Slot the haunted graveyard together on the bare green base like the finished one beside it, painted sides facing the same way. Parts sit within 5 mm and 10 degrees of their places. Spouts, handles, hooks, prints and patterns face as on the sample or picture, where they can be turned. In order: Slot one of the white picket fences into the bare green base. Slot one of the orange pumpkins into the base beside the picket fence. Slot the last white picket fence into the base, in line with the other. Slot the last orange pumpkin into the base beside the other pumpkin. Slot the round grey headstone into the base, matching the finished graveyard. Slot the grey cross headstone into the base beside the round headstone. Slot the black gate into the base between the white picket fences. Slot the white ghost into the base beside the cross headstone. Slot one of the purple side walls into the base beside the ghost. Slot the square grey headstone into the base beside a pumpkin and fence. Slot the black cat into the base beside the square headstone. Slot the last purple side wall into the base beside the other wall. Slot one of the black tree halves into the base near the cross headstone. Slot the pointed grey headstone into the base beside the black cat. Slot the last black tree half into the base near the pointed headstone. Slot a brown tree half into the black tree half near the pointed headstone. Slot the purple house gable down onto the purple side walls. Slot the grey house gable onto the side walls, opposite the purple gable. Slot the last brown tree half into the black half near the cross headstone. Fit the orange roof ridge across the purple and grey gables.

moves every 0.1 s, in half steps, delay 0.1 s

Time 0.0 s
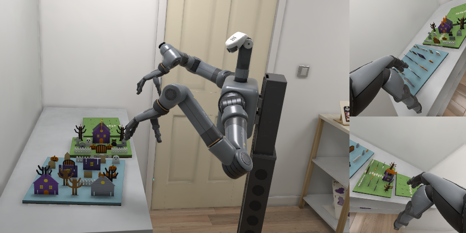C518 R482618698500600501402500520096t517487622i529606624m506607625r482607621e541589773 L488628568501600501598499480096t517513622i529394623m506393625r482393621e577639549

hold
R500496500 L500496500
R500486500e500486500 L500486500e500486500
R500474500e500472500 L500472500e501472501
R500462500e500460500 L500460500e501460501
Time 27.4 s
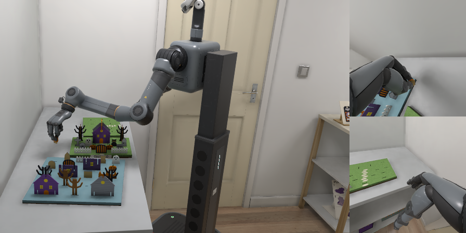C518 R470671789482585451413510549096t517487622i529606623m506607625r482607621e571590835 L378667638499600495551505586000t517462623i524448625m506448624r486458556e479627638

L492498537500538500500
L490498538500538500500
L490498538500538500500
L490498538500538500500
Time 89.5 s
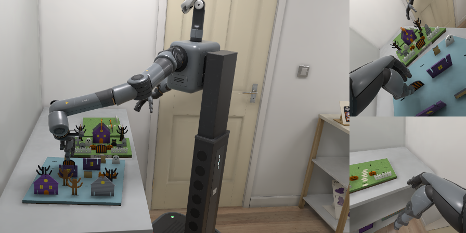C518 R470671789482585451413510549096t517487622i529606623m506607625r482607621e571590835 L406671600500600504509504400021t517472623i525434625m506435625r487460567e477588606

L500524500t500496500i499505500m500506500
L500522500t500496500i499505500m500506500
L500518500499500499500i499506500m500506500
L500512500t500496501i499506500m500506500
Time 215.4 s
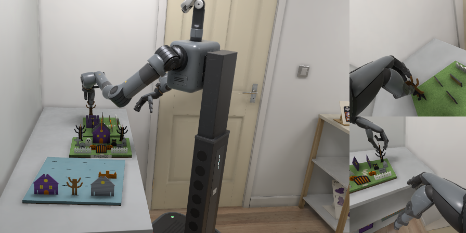C518 R470671789482585451413510549096t517487622i529606623m506607625r482607621e571590835 L391662765500600510523509403022t516473624i525434625m506434625r487460567e448616666

L501514499
L499514499
hold
Lt501500501
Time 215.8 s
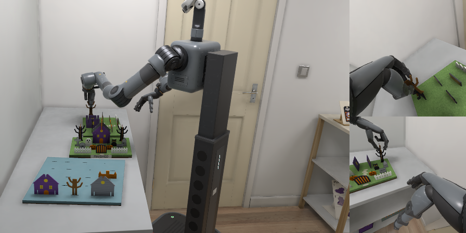C518 R470671788482585451413510549096t517487622i529606623m506607625r482607621e571590835 L391662764500600510523509403020t516471623i525434625m506434625r487460567e449616666

Lt501501501
hold
L500506500501500499500
L500498500
L500488500
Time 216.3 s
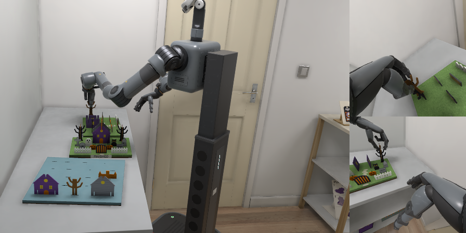C518 R470671788482585451413510549096t517487622i529606623m506607625r482607621e571590835 L391662764500600510523509403020t517471623i525434625m506434625r487460567e448616666

L500478500t500501501
L501472499
L501472499t499500500
L501474501t500499499
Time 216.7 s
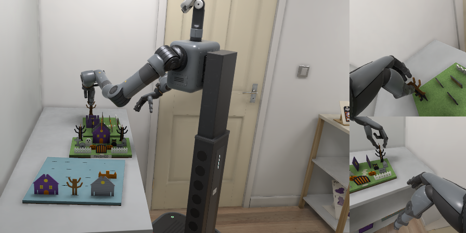C518 R470671789482585451414511549096t517487622i529606623m506607625r482607621e571590835 L391658765501599510523510403022t517473624i525434625m506434625r487460567e448616665

L497476506
L496484510
L496492513
L499498510
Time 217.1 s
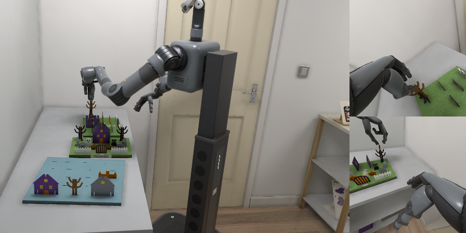C518 R470671789482585451413510549096t517487622i529606623m506607625r482607621e571590835 L391654765501599510523510403021t517472623i525434625m506434625r487460567e447614666

hold
hold
hold
L497502506
L494504511
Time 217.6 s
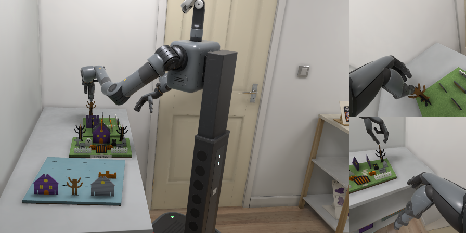C518 R470671789482585451413510549096t517487622i529606623m506607625r482607621e571590835 L390653767501599510523510403021t517472623i525434625m506434625r487460567e446614667

L496506516
L497510514
L499512507
L500510500
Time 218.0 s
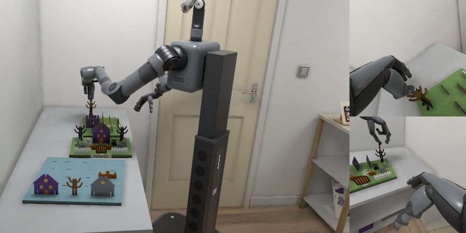C518 R470671789482585451413510549096t517487622i529606623m506607625r482607621e571590835 L389655769501600510523509403021t517472623i525434625m506434625r487460567e446614670

L500508494
L503504492
L503502489
L503500489
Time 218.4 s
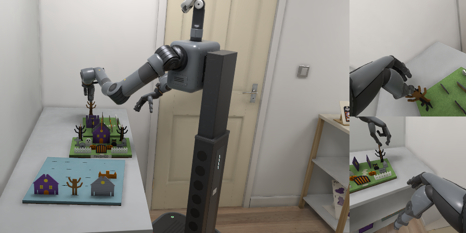C518 R470671789482585451413510549096t517487622i529606623m506607625r482607621e571590835 L389657769501599510523510403021t517471623i525434625m506434625r487460567e446614670

L503494492t500501501
L501488496
L501486496
L501486496
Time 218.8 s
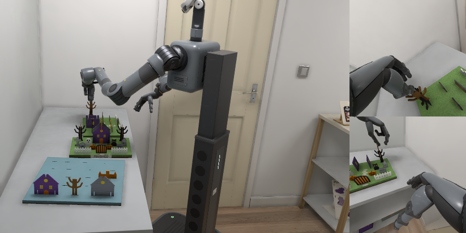C518 R470671789482585451413510549096t517487622i529606623m506607625r482607621e571590835 L390656767501599510523510403021t517472624i525434625m506434625r487460567e447614668

L503490492
L503494486
hold
hold
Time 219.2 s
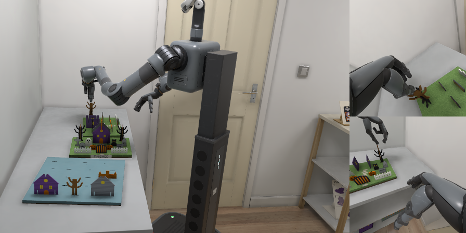C518 R470671789482585451413510549096t517487622i529606623m506607625r482607621e571590835 L390653765501599510523510403022t517472624i525434625m506434625r487460567e447614666

hold
hold
hold
L501500499
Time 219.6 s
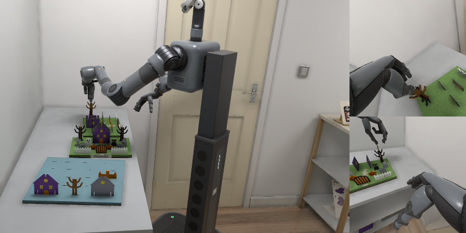C518 R470671789482585451413510549096t517487622i529606623m506607625r482607621e571590835 L390653765501599510523510403022t517472624i525434625m506434625r487460567e447614665

L501504499
L501506499
L501508499
L501508499
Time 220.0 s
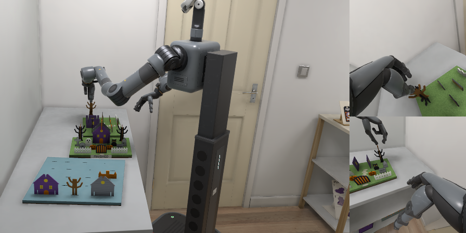C518 R470671789482585451413510549096t517487622i529606623m506607625r482607621e571590835 L391654765501599510523510403022t517472624i525434625m506434625r487460567e447614665

L500510500
L500512500t500500499
L500514500
L500516500
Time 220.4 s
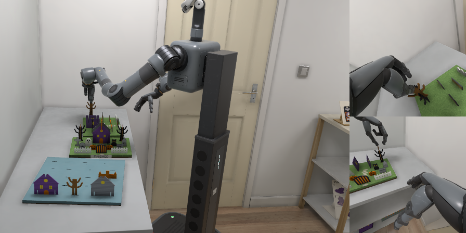C518 R470671789482585451413510549096t517487622i529606623m506607625r482607621e571590835 L391655765500599510523510403020t517471624i525434625m506434625r487460567e447615665

L500516500
L500514500t499502501
Lt499503501
L501508499
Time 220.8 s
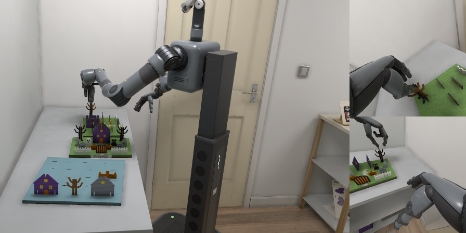C518 R470671789482585451413510549096t517487622i529606623m506607625r482607621e571590835 L391657765500599510523510403020t517470623i525434625m506434625r487460567e448615666

Lt500503501
hold
hold
L500508500
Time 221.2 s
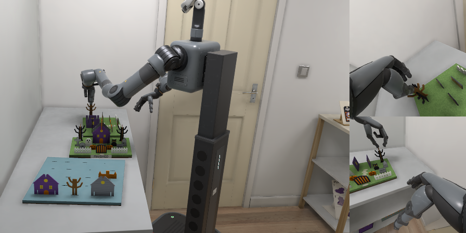C518 R470671789482585451413510549096t517487622i529606623m506607625r482607621e571590835 L391658765500599510523510403021t516472623i525434625m506434625r487460567e448616666

L500514500t500503501
L500516500
L500516500
L500516500
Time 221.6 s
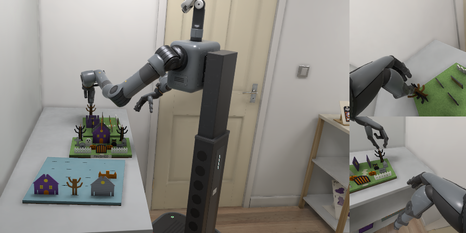C518 R470671789482585451413510549096t517487622i529606623m506607625r482607621e571590835 L391660765500599510523510403022t516473624i525434625m506434625r487460567e448616666

L501518499t501501500
L501516499
L500516497
L499514499
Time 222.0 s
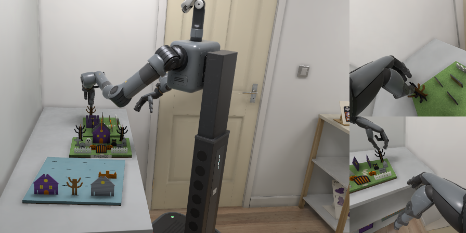C518 R470671789482585451413510549096t517487622i529606623m506607625r482607621e571590835 L391662765500599510523510403021t517472624i525434625m506434625r487460567e448616666

L501516499
hold
hold
Lt499502500
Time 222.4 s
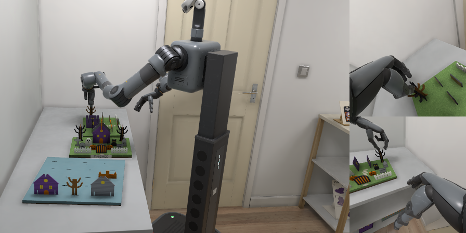C518 R470671789482585451413510549096t517487622i529606623m506607625r482607621e571590835 L391662765500599510523510403021t517472623i525434625m506434625r487460567e448616666

hold
L500512500
L500498500t500503501
L500478497t500503501
L499452484t500501501
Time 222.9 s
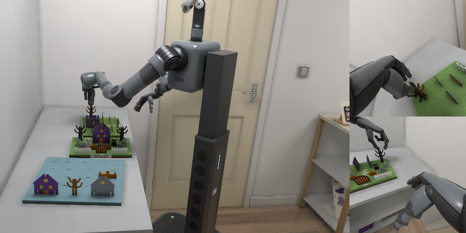C518 R470671789482585451413510549096t517487622i529606623m506607625r482607621e571590835 L391662765501600510523509403022t517472623i525434625m506434625r487460567e448616666

L501438467500496500500t500499500
L504446436500486500500t500498500
L504462411500476500500
L503478404500468500500
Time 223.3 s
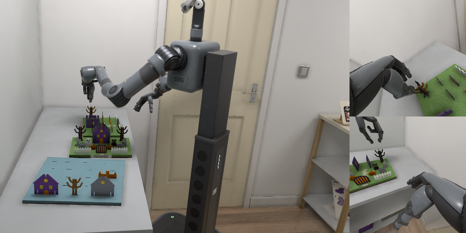C518 R470671789482585451414511549096t517487622i529606623m506607625r482607621e571590835 L391651758500600510527509404022t517473624i525434625m506434625r487460567e449615658

L503488407499464499500
L504494411499462499500
L504496414500462500500
L504498411499464501500
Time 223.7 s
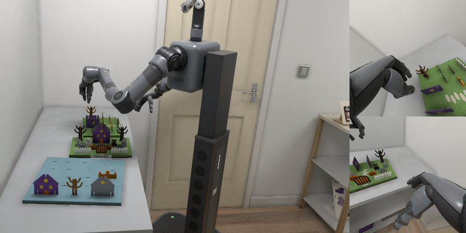C518 R470671789483585451413510549096t517487622i529606623m506607625r482607621e571590835 L392647737498600509551509415021t517472624i525434625m506434625r487460567e458617642

L503500409497464500500
L503502409499462499500e557510460
L504502411499462499500
L503500412499462499500
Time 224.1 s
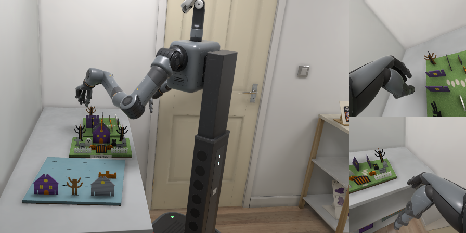C518 R470671789482585451413510549096t517487622i529606623m506607625r482607621e571590835 L393647717495600508573509432021t517472624i525434625m506434625r487460567e470618631

L503500412497462500500
L504502411497464500500
L504502411499464499500
L504500411499462499500
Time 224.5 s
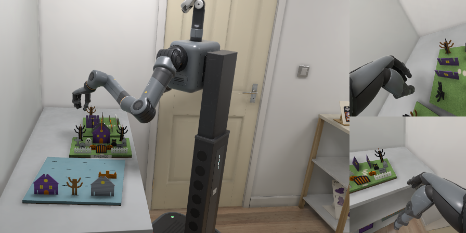C518 R470671789482585451413511549096t517487622i529606623m506607625r482607621e571590835 L394647698494600505589508455021t517472624i525434625m506434625r487460567e483619624

L501500411499462499500
L503502412499462499500
L503502412499462499500
L503500409499464499500
